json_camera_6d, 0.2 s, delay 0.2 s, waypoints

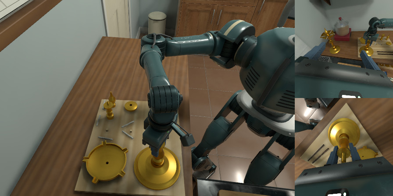R 34 149 603, -1 70 71, -54 60 -60, 33. L 332 76 282, -92 37 14, -2 -40 92, 110. Base. Camera 667, 1 -71 -70
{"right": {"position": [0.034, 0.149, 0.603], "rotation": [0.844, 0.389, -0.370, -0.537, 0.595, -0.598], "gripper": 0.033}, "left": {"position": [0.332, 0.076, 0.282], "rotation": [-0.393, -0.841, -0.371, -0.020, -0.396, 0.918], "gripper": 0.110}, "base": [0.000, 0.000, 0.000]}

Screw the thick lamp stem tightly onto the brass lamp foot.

{"right": {"position": [0.036, 0.149, 0.603], "rotation": [0.044, 0.713, -0.700, -0.999, 0.021, -0.042], "gripper": 0.000}, "left": {"position": [0.332, 0.076, 0.282], "rotation": [-0.393, -0.842, -0.371, -0.020, -0.395, 0.918], "gripper": 0.110}, "base": [0.000, 0.000, 0.000]}
